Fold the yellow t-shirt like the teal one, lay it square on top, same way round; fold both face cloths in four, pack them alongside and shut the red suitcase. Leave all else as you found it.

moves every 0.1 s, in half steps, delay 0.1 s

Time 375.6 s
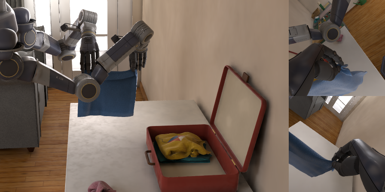C521 R491646707498599514489486598000t517546622i522558626m504553624r488549621l473551610e446647648 L442647702502599486488514598000t514454621i527446625m504442626r487449622l473448609e408647784

hold
hold
hold
hold
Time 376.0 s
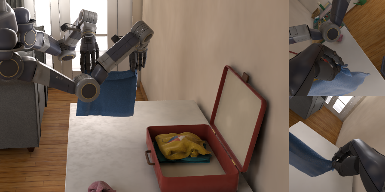C521 R491646707498599514489486598000t517546622i522558626m504553624r488549621l473551610e446647648 L442647702502599486488514598000t514454621i527446625m504442626r487449622l473448609e408647784

hold
hold
hold
hold
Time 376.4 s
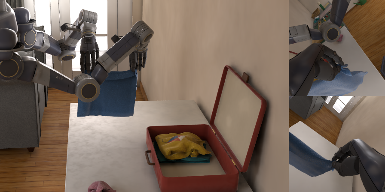C521 R491646707498599514489486598000t517546622i522558626m504553624r488549621l473551610e446647648 L442647702502599486488514598000t514454621i527446625m504442626r487449622l473448609e408647784

hold
hold
R501502485 L499504485
R504506472498500499500 L502512471502500501500
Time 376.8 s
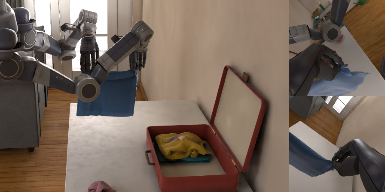C521 R492647707498599514489486598000t517546622i522558626m504553624r488549621l473551610e446648648 L442647701502599486488514598000t514454621i527446625m504442626r487449622l473448609e408647784

R504512457 L504520459
R506518451496500499500 L504528451504500501500
R506524453496500499500 L503536450506500500500
R506530460494500498500 L502540456504500499500e519506483
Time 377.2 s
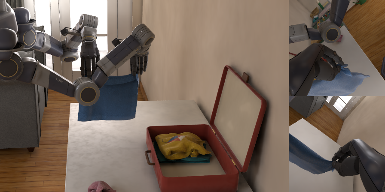C521 R493650698499599512489488599000t517546622i522558626m504553624r488549621l473551610e446651643 L443652693501599489489511599000t514454621i527446625m504442626r487449622l473448609e414648779

R504534470494500500500 L500544470504500499500
R500536483494500500500 L498546482506500500500
R498540499494500498500 L497548497506500500500
R497546516494500498500 L496550511506500500500
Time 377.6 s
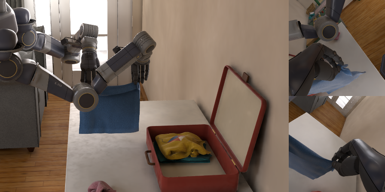C521 R494657693499600508489492599000t517546622i522558626m504553624r488549621l473551610e446654641 L444661687500600492489508599000t514454621i527446625m504442626r487448622l473448609e415650777

R494544530494500500500 L495546528506500500500
R493538538494500500500 L493540538
R492532546496502499500 L491532545504500499500e450516521
R493528551 L491528550e450510523
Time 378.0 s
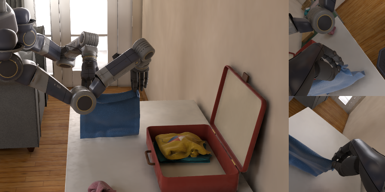C521 R493667698499600503489497599000t517546622i522558626m504553624r488549621l473551610e443657643 L443671693500600496489504599000t514454621i527446625m504442626r487449622l473448609e408656779

R492524554498504499500 L490526552504500501500
R491524556496504499500 L490524554
R492524554 L492524554
R491526550501502498500 L490528552503500499500
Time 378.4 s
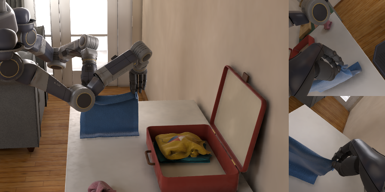C521 R492674712500600500491500600000t517546622i522558626m504553624r488549621l473551610e441656649 L441678706500600499489501599000t514454621i527446625m504442626r487449622l473448609e393660784

R492530548501504498500 L492530548
R492532546500506500500 L492532546502500501500
R492532546 L492534546e454506503
R493534544501504498500 L493534544
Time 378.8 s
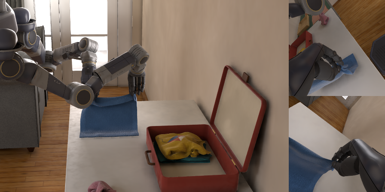C521 R490681723499600500494500600000t517546622i522558626m504553624r488549621l473551610e439656654 L440685717500600499489501599000t514454621i527446625m504442626r487449622l473448609e381663784

R495532539 L493532540
R495528532501502498500 L493528533
R496520524 L494520523
R497512516502502501500 L497514516
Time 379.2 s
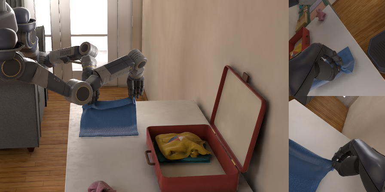C521 R489688732500600500496500600000t517546622i522558626m504553624r488549621l473551610e437654658 L439692726500600499489501599000t514454621i527446625m504442626r487449622l473448609e374665784

R498504506 L497506508
hold
R497498497501500498500
hold
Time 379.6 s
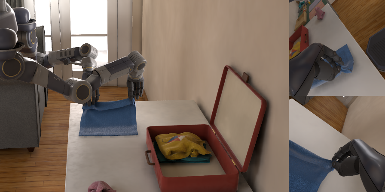C521 R489689734500600500497500600000t517546622i522558626m504553624r488549621l473551610e437654658 L439694728500600499489500599000t514454621i527446625m504442626r487449622l473448609e373665784

R499500497
hold
hold
R498502499498500499500 L498504499498500499500
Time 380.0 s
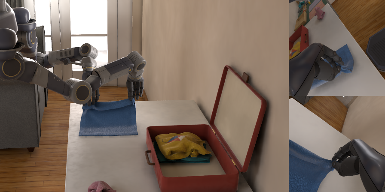C521 R489689734500600500497500600000t517546622i522558626m504553624r488549621l473551610e437654658 L439694728500600500489500599000t514454621i527446625m504442626r487449622l473448609e373665784

R498510499 L497512501496500499500
R500518500496498501500 L499518504492500499500
R500524500494498500500 L499520504490500499500
R499522497490498499500 L498520499486500497500
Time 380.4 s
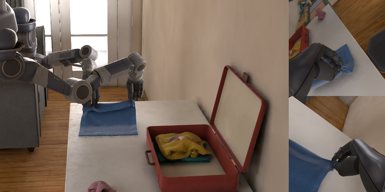C521 R489692734500600497496503600000t517546622i522558626m504553624r488549621l473551610e437653659 L439697728500600495489505599000t514454621i527446625m504442626r487449622l473448609e370668781

R499518491488498498500 L498516495480500497500
R500514481486498497500 L498512487477500498500
R502514469485496499500 L499508478478500497500
R504510463485496499500 L501508473478500497500
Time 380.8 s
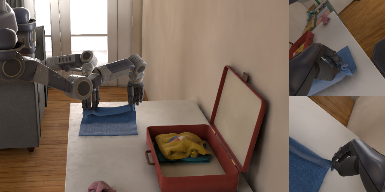C521 R490697731501599488494512599000t517546622i522558626m504553624r488549621l473551610e438651660 L439700726502598480489520597000t514454621i527446625m504442626r487449622l473448609e366673776

R503510461485498499500 L500508468477500498500m500513494e493520478
R502512463484498499500 L500508468477500498500e493520477
R502514465484498499500 L501510473478498497500e493520472
R503514467484500499500 L501514473478500497500
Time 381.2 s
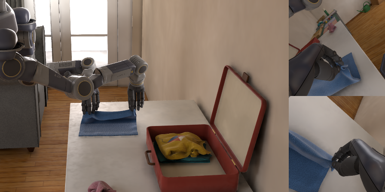C521 R491700723502597476492524597000t517546622i522558626m504553624r488549621l473551610e439651658 L440702719504593463489537592000t514454621i527447625m503442626r487448622l473448609e364677770

R502518469485500499500 L499514472478500497500
R502520471486500497500 L501514473478500497500
R501522473484500497500 L500516475478500497500
R500522477484500499500 L499520478478500497500
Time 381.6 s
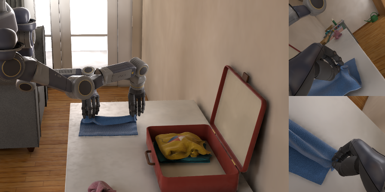C521 R492704716503594465493535593000t517546622i522558626m504553624r488549621l473551610e439651658 L441705713506585448490553584000t513454621i527447625m503442626r487448622l473448609e363682763

R500522481485500499500 L500522483482500498500
R501522485490500499500 L498520487487500500500
R500522489494500498500 L499520491492500499500
R499518491496500499500 L498516493
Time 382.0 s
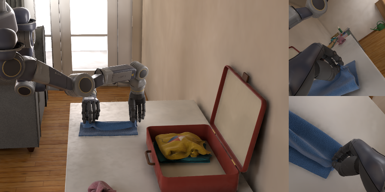C521 R492709712503590456493544590000t517546622i522558626m504553624r488549621l473551610e439649660 L441710710507578437491563577000t513453621i527447625m503442626r487448623l473448609e363684758

R496514492 L498512495498500499500
R497506497 L499506497
hold
hold
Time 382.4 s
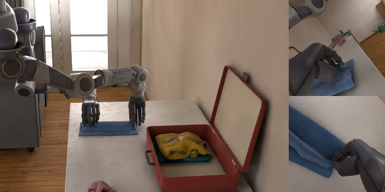C521 R492712712503589455493545589000t517546622i522558626m504553624r488549621l473551610e439649660 L441712709507576436491565576000t513453621i527447625m503442626r487450622l473448609e363685758

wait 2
R497498497
hold
R498498495
hold
R497498497
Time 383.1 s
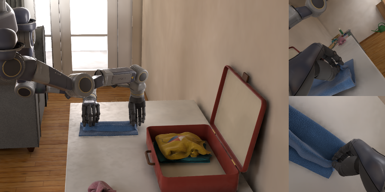C521 R492712712503589455493545589000t517546622i522558626m504553624r488549621l473551610e439649660 L441712709507576436491564576000t513453621i527447625m503442626r487450622l473448609e363685758

hold
L498496499
L497492501502500501500
R497496497 L497488503506500500500
R497494497 L496484505508500501500
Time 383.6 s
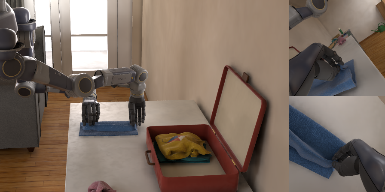C521 R492712711503589455493545589000t517546622i522558626m504553624r488549621l473551610e439649659 L441711710507578438491563577000t513453621i527447625m503442626r487450622l473448609e363684758

R498494499 L495480507510500501500e499490521
R498494499 L496478511512500502500e500488525
R497492501 L495478513512500502500e501488522
R497492501 L495480513511500500500e500488519
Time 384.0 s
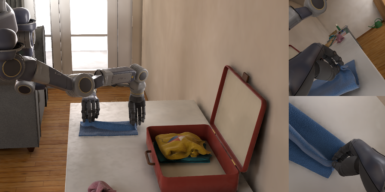C521 R492711712503589455493545589000t517546622i522558626m504553624r488549621l473551610e439649660 L440707712506582443490557582000t513453621i527447625m503442626r487450622l473448609e363683762

L495480513511500500500
R496494499 L495482513512500502500
R497494501 L495484515512500502500
R497494501 L496488518510500501500
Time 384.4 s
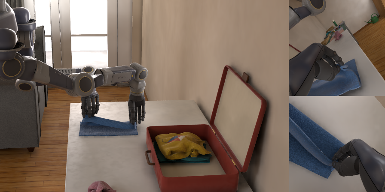C521 R492710713503589455493545589000t517546622i522558626m504553624r488549621l473551610e439648660 L440703716505587452490549587000t513453621i527447625m503442626r487450622l473448609e363680767

R497494501 L495488520508500501500
R497496501 L494490517508500501500
L495494513506500500500
R498498499 L497496509504500499500
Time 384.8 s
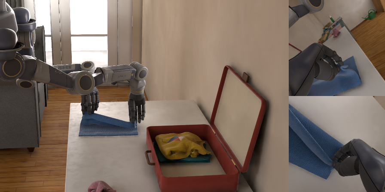C521 R492709713503589455493545589000t517546622i522558626m504553624r488549621l473551610e439647661 L439701720505590457489544589000t513453621i527447625m503442626r487449622l473448609e362678769

R498498499 L498496506
hold
hold
hold
L498502495498500499500
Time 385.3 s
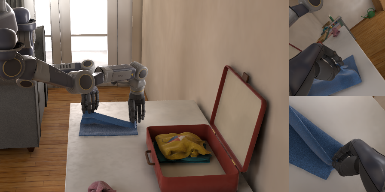C521 R492709714503589455493545589000t517546622i522558626m504553624r488549621l473551610e439647661 L439701722505590458489543590000t513453621i527447625m503442626r487449622l473448609e362677770

R498500495 L499504491496500501500
L500506489492500499500
R498500495 L498510487490500499500
R498502493 L499514485486500497500
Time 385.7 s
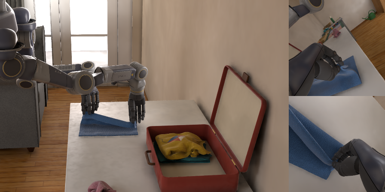C521 R492709713503589455493545589000t517546622i522558626m504553624r488549621l473551610e439647661 L439702720505588453490547588000t513453621i527447625m503442626r487449622l473448609e362679768

L500516483486500497500
R498502495 L500516483485500499500
R498504495 L499518485485500499500
R498504493 L500520487488500498500
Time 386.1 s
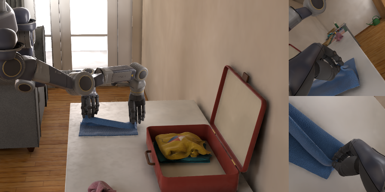C521 R492710713503589455493545589000t517546622i522558626m504553624r488549621l473551610e439648660 L440706716506582444490557582000t513453621i527447625m503442626r487450622l473448609e362682763

R498504493 L500518487490500499500
R498504495 L500518489492500499500e504504495
R497504497 L499516491494500498500
R497502497 L498512493496500499500
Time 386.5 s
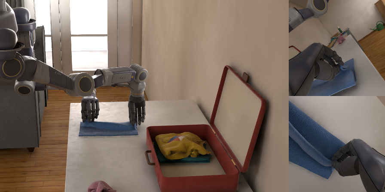C521 R492711712503589455493545589000t517546622i522558626m504553624r488549621l473551610e439649660 L440710714507578438491563577000t513453621i527447625m503442626r488450622l473448609e362683761

R497502497 L498508495496500499500
L499504497
hold
R499498497
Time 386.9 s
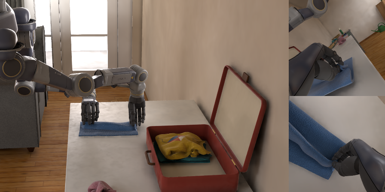C521 R492712712503589455493545589000t517546622i522558626m504553624r488549621l473551610e439649660 L440712713507576436491564576000t513453621i527447625m503442626r488450621l473448609e363684760

hold
hold
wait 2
R498498495t503528484i498477490 L499498497502500501500t506473485i493517492
R498498495502498501500t501520490i498482493m501494498r500502500l499502500 Lt505481491i493513494m502510496r500498500l500498500
